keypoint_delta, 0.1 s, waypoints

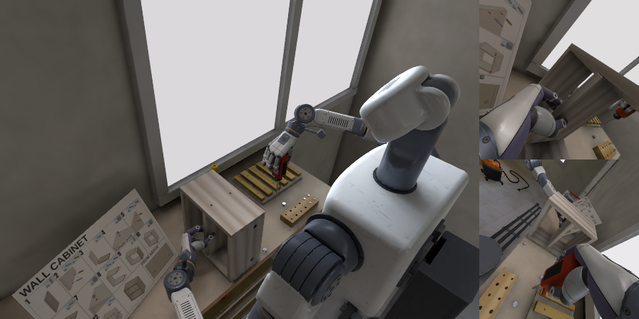R 177 801 921, -3 100 -3, -77 -5 -64, 36, tips 16 17 124, 23 67 126, 4 69 126, -12 61 121, -27 86 110. L -71 903 696, 73 18 66, 67 3 -75, 11, tips 16 -34 124, 25 -59 126, 7 -59 125, -10 -43 56, -22 -42 51. Base. Camera 1031, 2 64 77, 100 -4 0

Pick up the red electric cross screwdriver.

R559504505488499493520501501t500534491i498476491m501484494r500499500l500500500 L500504500492502506507503491t495480493i497512496m499508496r500500500l500500500 B500499500
